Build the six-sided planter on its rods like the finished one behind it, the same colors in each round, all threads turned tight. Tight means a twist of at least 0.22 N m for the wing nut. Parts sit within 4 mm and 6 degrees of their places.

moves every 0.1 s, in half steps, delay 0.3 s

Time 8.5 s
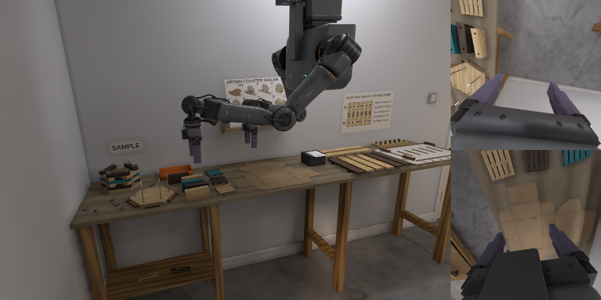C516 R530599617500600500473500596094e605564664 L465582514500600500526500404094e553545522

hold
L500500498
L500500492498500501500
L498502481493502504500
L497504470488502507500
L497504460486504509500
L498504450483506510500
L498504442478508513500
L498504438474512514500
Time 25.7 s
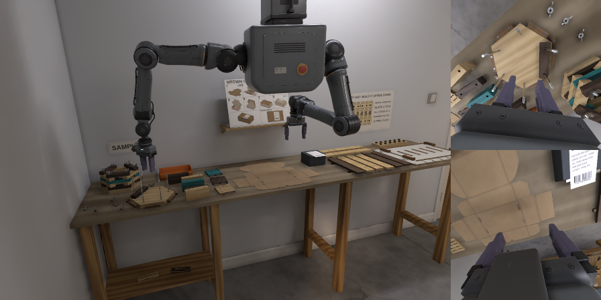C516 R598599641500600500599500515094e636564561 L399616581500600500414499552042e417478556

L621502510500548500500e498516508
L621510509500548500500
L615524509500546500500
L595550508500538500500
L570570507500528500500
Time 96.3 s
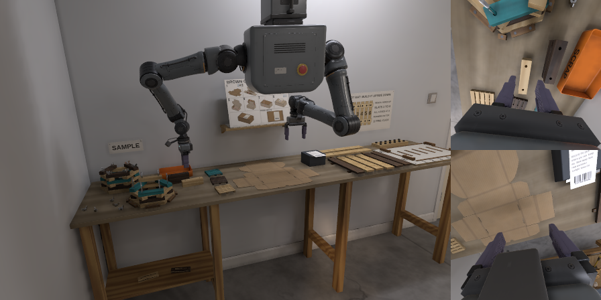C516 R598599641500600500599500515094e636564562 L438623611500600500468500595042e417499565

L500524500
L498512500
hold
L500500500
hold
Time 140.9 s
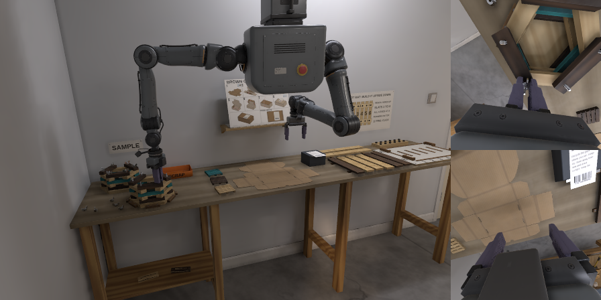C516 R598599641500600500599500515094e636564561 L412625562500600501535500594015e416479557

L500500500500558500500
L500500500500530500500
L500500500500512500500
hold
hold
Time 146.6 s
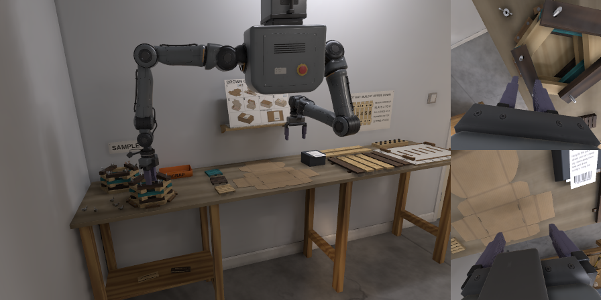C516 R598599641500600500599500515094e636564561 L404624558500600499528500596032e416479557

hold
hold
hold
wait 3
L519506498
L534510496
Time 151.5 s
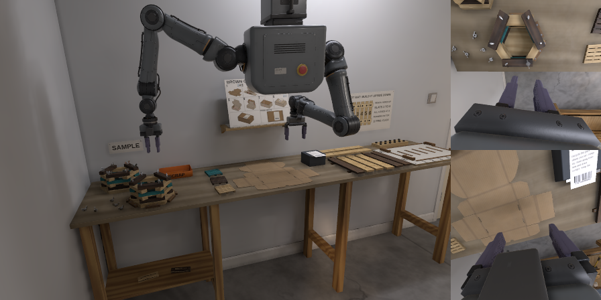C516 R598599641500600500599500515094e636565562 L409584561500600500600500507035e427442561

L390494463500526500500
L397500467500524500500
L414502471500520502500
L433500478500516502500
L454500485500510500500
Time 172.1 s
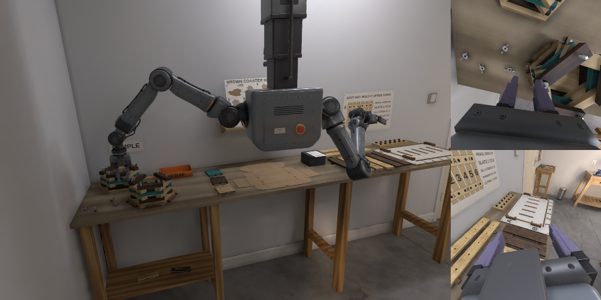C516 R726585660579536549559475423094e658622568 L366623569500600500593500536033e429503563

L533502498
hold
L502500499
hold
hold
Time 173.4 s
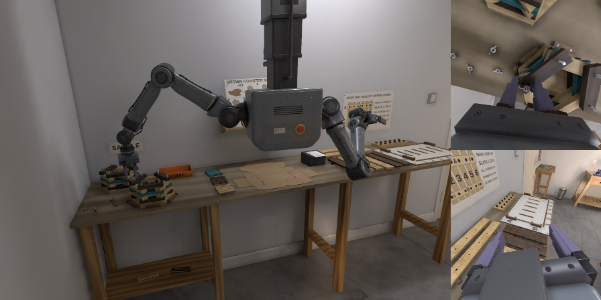C516 R726585661579536549559475423094e658623568 L375624573500600501592500540033e431499562

hold
L500500500
hold
hold
L500500500500504500500
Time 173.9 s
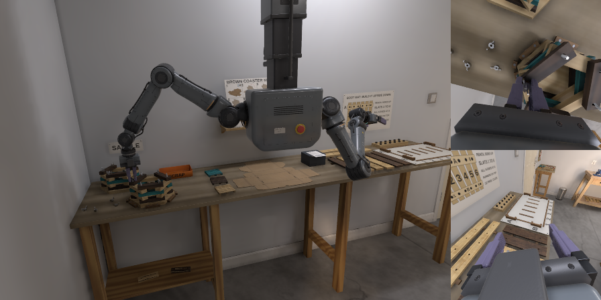C516 R726585661579536549559475423094e658623568 L376626571500600500592500540015e431500562

L500500500500528500500
L500500500500558500500
L500500500500586500500
L500500500500604500500
L500500500500598500500
L500500500500584500500
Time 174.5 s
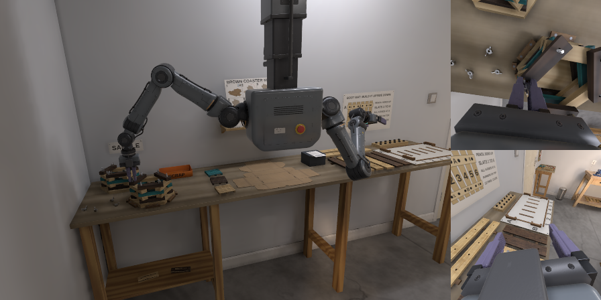C516 R726585661580536549559475423094e658622568 L376626571500600500598500519014e431499564

L500500500500566500500
L500500500500548502500
L500500498500530502500
L500500498500516500500
L500500498500510500500
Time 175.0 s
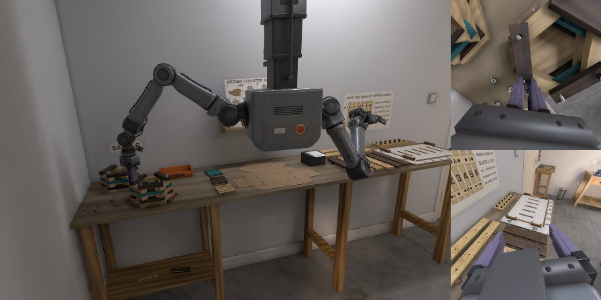C516 R726585661580536549559475423094e658622568 L376626571500600500582500442015e431499573

L500500498500510500500
L500500498500510500500
L500500498500510500500
hold
hold
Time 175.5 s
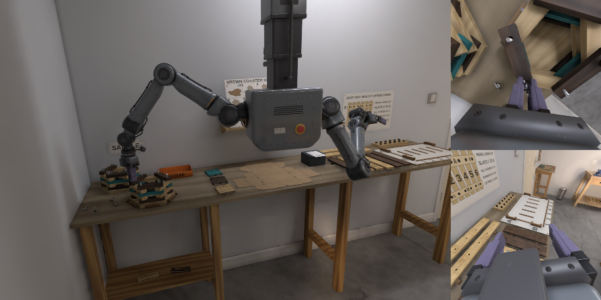C516 R726585661580536549559475423094e658623568 L376626572500600500572500431015e431499575

L500500498500504500519
hold
hold
hold
hold
hold
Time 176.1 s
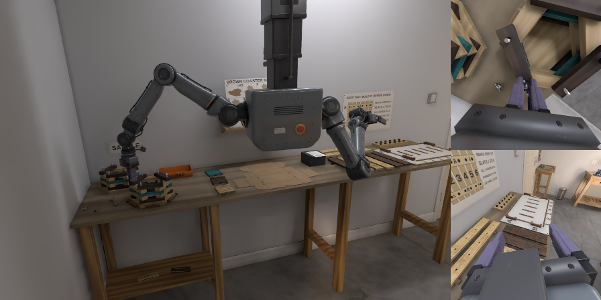C516 R726585661579536549559475423094e658623568 L376626572500600500570500429015e431499575

L500498500
L500486500
L498472500500496500500
L491462496500466500500
L482462488500432500500
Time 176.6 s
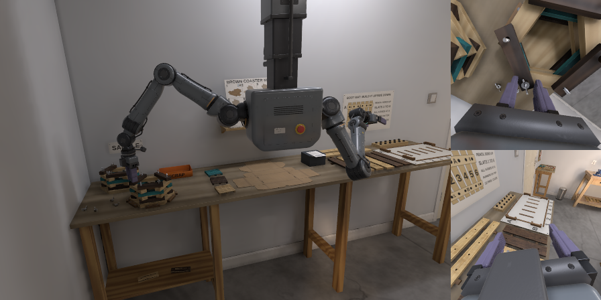C516 R726585661579536549559475423094e658623568 L376626571500600500569500428034e431499575

L476474482500410500500
L474490481500398500500
L474498481500392500500
L474502481500392500500
L474506481500392500500
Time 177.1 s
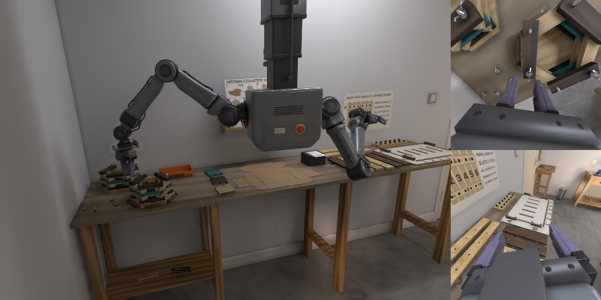C516 R726585661579536549559475423094e658623568 L373617569500600500594500465034e434495569

L474508481500392500500
L474510481500392500500
L474516481500392500500
L472524481500392500500
L474534481498394500500
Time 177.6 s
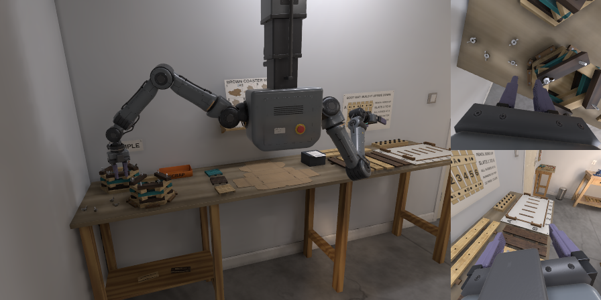C516 R726585661579536549559475423094e658623568 L365618564500600500577500564034e431501557

L475554484498402500500
L479572487500416502500
L488576491500450502500
L497568497500482500500
L500550500500496500500
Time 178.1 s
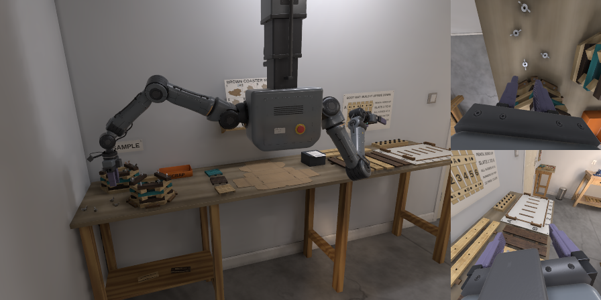C516 R726585661579536549559475423094e658623568 L358627559500600500487500599034e425515549

L500530500
L498512500
hold
L500500500
hold
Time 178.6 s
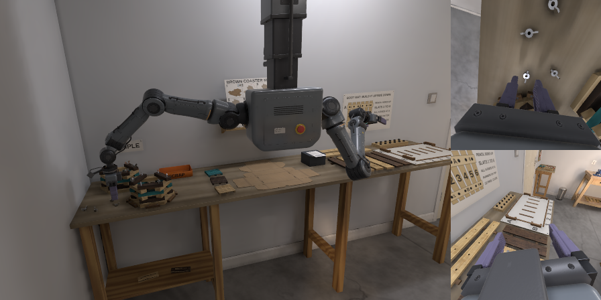C516 R726585661579536549559475423094e658623568 L357643558500600500464500593034e421527549

hold
hold
L500514500500502500500
L500532500
L500542502500502500500
L498540500
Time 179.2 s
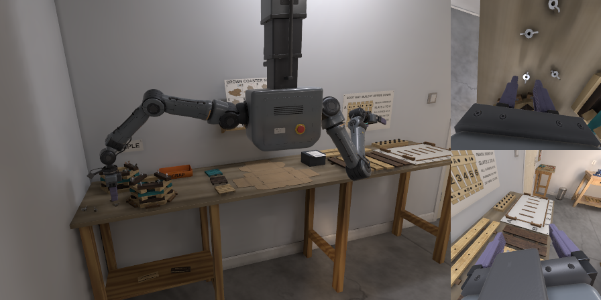C516 R726585661579536549559475423094e658623568 L356643557500600500464500593034e420528549

L500528500
L500512500500500500473
L500504500
L498502500
hold
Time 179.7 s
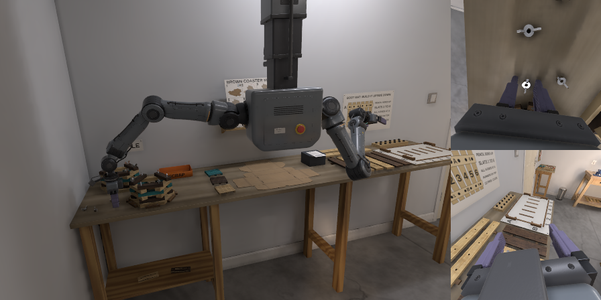C516 R726585661579536549559475423094e658623568 L356652558500600500466500594034e419534551

hold
hold
hold
hold
hold
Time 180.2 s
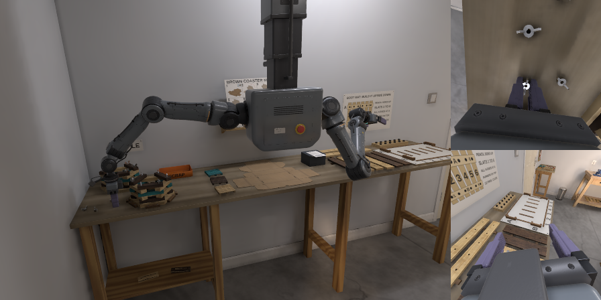C516 R726585661579536549559475423094e658623568 L356653558500600500466500594015e418535551

hold
L500486500
L500466500
L500436500
L502410500
L511390498500502500500
L527386498500504500500
L558404498500510500500
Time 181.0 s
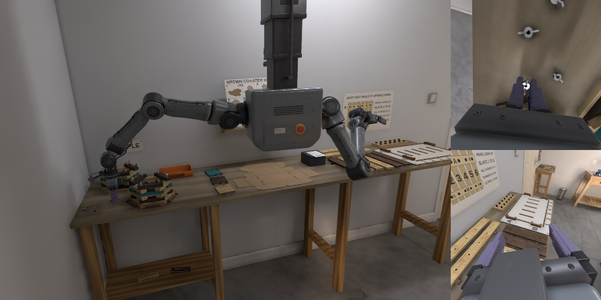C516 R726585661580536549559475423094e658623568 L356645558500600500466500594015e420529550

L589430497500516498500
L608462497500518498500
L612488496500518498500e558448456
L597502497500516498500
L572510499500512498500
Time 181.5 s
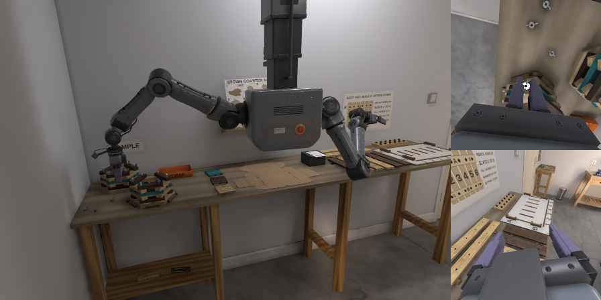C516 R726585661579536549559475423094e658622568 L365620557499600500471500596015e433504542

L541516500500508498500
L516518500
L504512501
L502504500
hold
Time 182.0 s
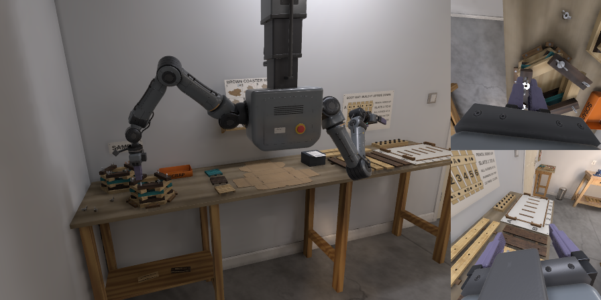C516 R726585661579536549559475423094e659622567 L391618556500600500485500599015e443496535

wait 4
L498502500
L496506499
L498508500500506500500
L500508502500518500500
L500506502500536500500
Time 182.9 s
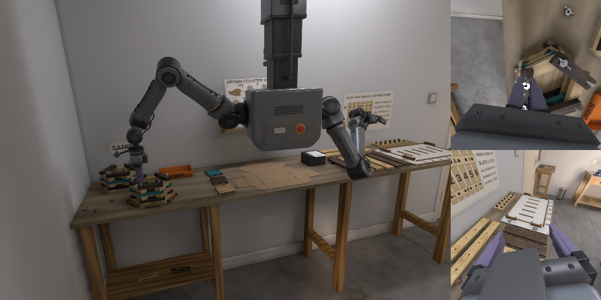C516 R726585661579536549559475423094e659622567 L391620556500600500486500599015e443496535

L500506500500558500500
L500504500500572500500
L500504500500576500500
L500504500500560500500
L500508500500528500500
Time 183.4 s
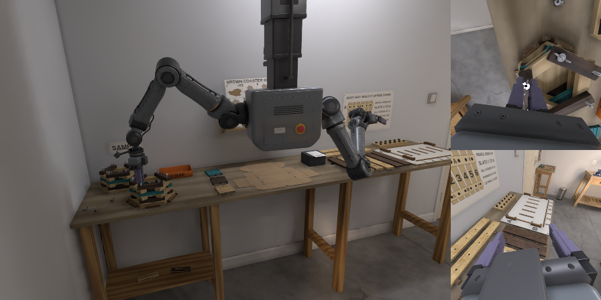C516 R726585661580536549559475423094e659622567 L391622556500600500514500599015e441496538

L500512500
L500512500
L500510500
L500510500
L500500500
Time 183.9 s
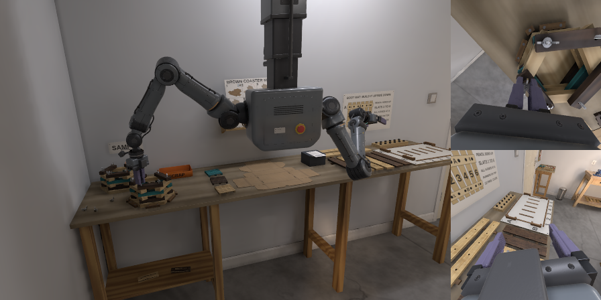C516 R726585661580536549559475423094e659622567 L391624556500600500553500585015e440495542

hold
hold
hold
hold
hold
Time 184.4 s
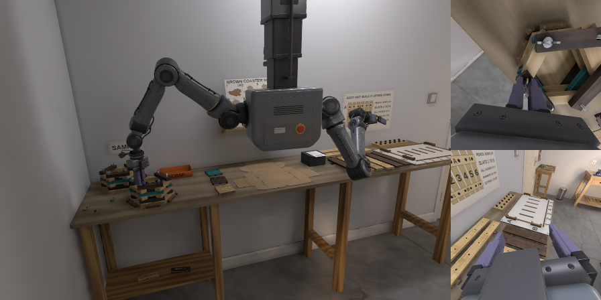C516 R726585661579536549559475423094e659622567 L391625556500600500553500585015e439496542

L500500500500532500500
L500500500500566500500
L500500500500580500500
L500500500500580500518
L500500500500558500500
L500500500500530500500
L500500500500512500500
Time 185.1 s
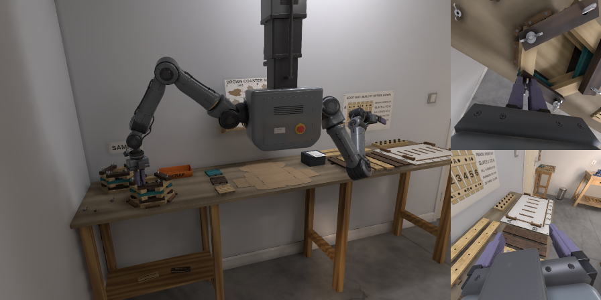C516 R726585661580536549559475423094e659622567 L391625556500600500582500557015e439494546

hold
hold
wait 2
L502490484500496500500
L504482466500492500500
L493488459500492500500
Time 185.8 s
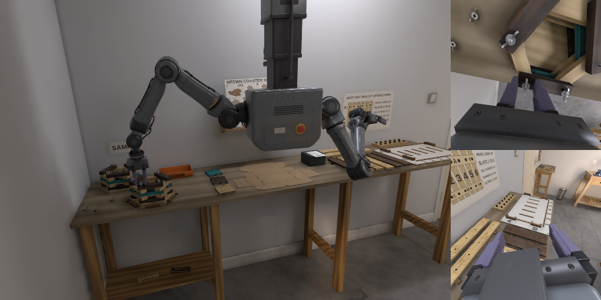C516 R726585661579536549559475423094e659622567 L391625556500600500595500531033e438494549

L478496462500492500500
L464500479500490500500
L455500499500490502500
L456500530500492502500
L467500554500492500500
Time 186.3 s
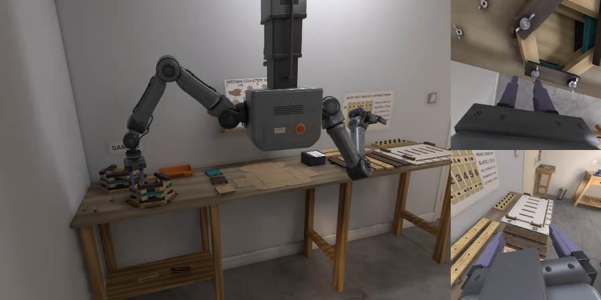C516 R726585661579536549559475423094e658622567 L389623549500600500593500536034e440493547

L490500559500492500500
L516500545500490502500
L538502523500490500500
L547502501500492500500
L548502472500492500500
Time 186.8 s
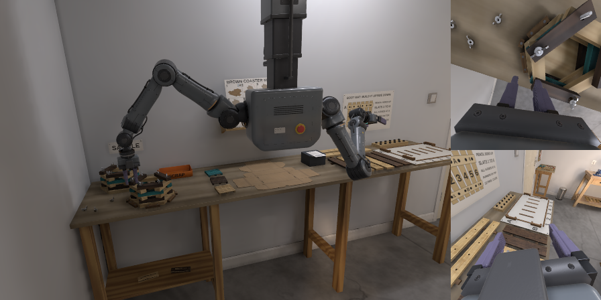C516 R726585661579536549559475423094e659622567 L381622557500600500590500544033e436497550

L539502448500490498500
L518502441500490498500
L492500449500492500500
L468498470500492500500
L455500491500492500500
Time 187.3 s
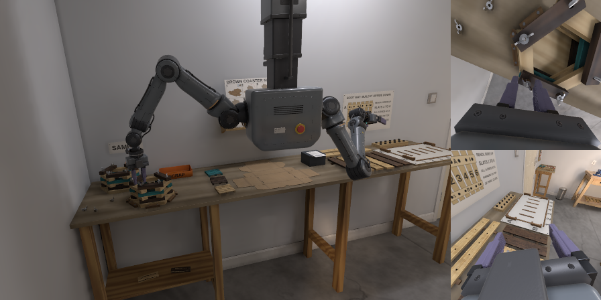C516 R726585661579536549559475423094e659622567 L390623556499600500586501551033e440493546

L450500519500492502500
L456500545500490502500
L478498556500490500500
L507500549500492500500
L530502530500492500500
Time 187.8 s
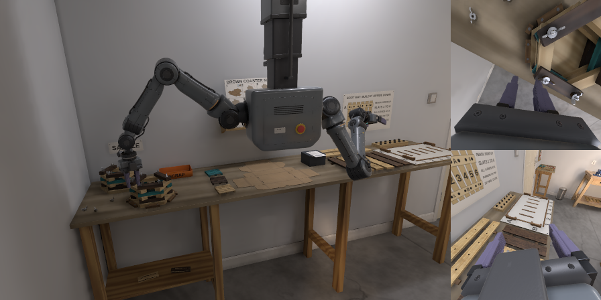C516 R726585661579536549559475423094e659622567 L385623548500600500581500558033e438496545

L547502511500492500500e516486483
L553502484500492500500
L550502456500490500500
L530502443500490498500
L502500449500492498500
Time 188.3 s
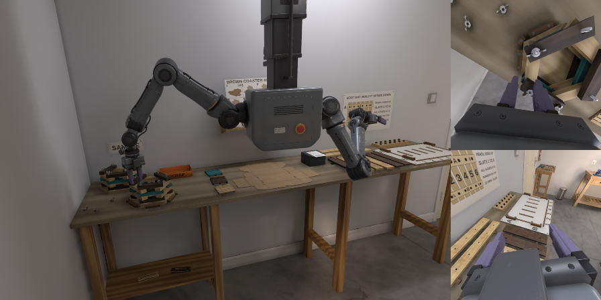C516 R726585661579536549559475423094e659622567 L387623558500600500576500565033e438495546

L473500465500492500500
L457500481500492502500
L448498510500490502500
L450498537500490500500
L467500550500492500500
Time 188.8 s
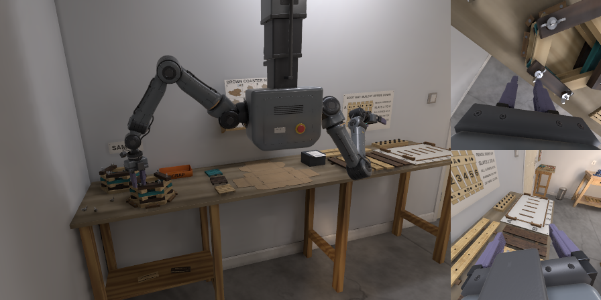C516 R726585661579536549559475423094e659622567 L391623548500600501570499571034e441494541

L495502548500492500500
L522502536500492502500
L542500520500490500500
L555502495502490500500
L557502468502492500500
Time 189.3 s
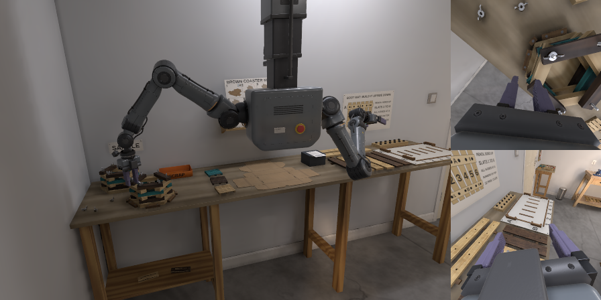C516 R726585661579536549559475423094e659622567 L382623555500600500564500577032e436498544

L542502453500492498500
L512500451500492498500
L483500461500492500500
L461500474498490500500
L447500498498490500500
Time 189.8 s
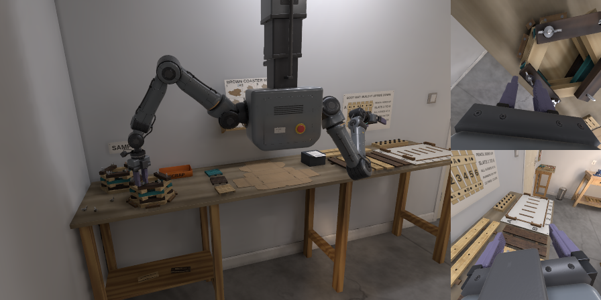C516 R726585661580536549559475423094e659622567 L394623553499600500558500582033e442494540

L443498525500492502500
L459498542500492502500
L487500546500490500500
L517502539500490500500
L534502529500492500500
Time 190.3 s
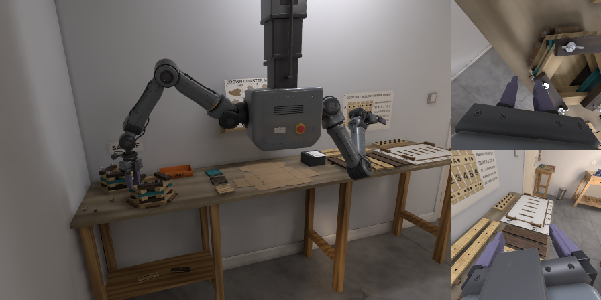C516 R726585661579536549559475423094e659622567 L384623549500600500550500587033e438498540

L526502519
hold
L502500500
hold
hold
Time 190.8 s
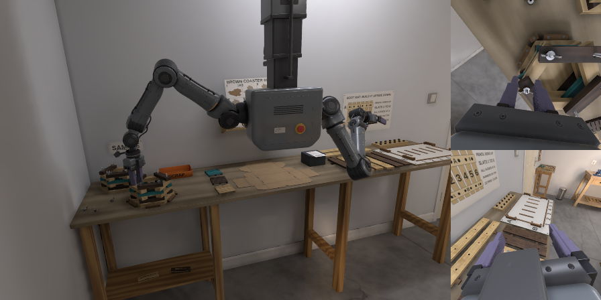C516 R726585661580536549559475423094e659622567 L387624557500600500544500590033e438497542

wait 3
L516504492
L528508486
L523512491
L510512502500500500474
hold
